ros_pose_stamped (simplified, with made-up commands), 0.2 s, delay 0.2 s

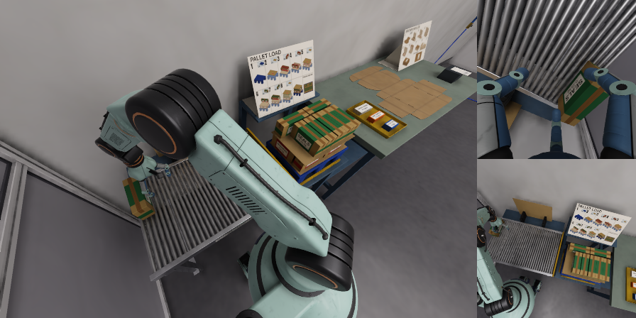R 483 302 135, 0 -2 -100, -5 100 -2, 97, tips 0 -57 147, 49 28 146, -49 28 146. Base. Head -31 55. Camera 32 172 748, 49 -30 -82, -52 -85 0
pose: {position: {x: 0.4834, y: 0.3019, z: 0.1350}, orientation: {x: 0.025, y: -1.000, z: 0.011, w: 0.001}}
gripper: {position: 0.0969}
thumb: {thumb_x: 0.0000, thumb_y: -0.0569, thumb_z: 0.1468}
index: {index_x: 0.0486, index_y: 0.0280, index_z: 0.1463}
middle: {middle_x: -0.0490, middle_y: 0.0279, middle_z: 0.1462}
base: {forward: 0.0000, left: 0.0000, turn_left: 0.000}
head: {pan: -0.546, tilt: 0.959}

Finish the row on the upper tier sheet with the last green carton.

pose: {position: {x: 0.5039, y: 0.4051, z: 0.1256}, orientation: {x: 0.024, y: -1.000, z: -0.001, w: -0.002}}
gripper: {position: 0.0971}
thumb: {thumb_x: 0.0000, thumb_y: -0.0564, thumb_z: 0.1468}
index: {index_x: 0.0489, index_y: 0.0282, index_z: 0.1463}
middle: {middle_x: -0.0493, middle_y: 0.0280, middle_z: 0.1462}
base: {forward: -0.0001, left: -0.0001, turn_left: 0.000}
